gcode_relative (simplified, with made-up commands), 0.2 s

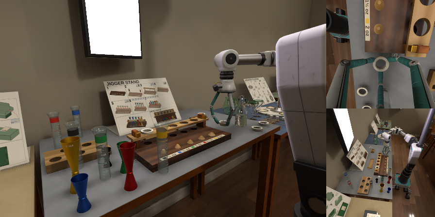R 441 -145 60, 0 0 -100, 94 -34 0, 42, tips 0 -26 199, 24 14 199, -25 15 199. Base. Camera -118 486 308, 86 -46 -21, -48 -88 -3

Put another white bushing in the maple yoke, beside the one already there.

G91 G1 X-9.0 Y50.2 Z14.5 A0.0 B0.0 C0.0 S27.9
